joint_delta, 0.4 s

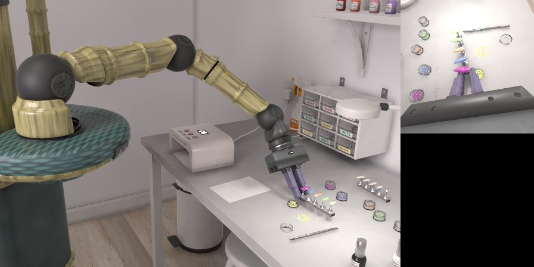R joints -70 85 -50 74 19 36 85, 577 322 33, 47 -42 -77, -67 -75 0, 15. Torso joints 709. Camera 618 -722 567, -28 90 -34, 95 30 1

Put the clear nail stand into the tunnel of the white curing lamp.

R338473465753708357296486 T505
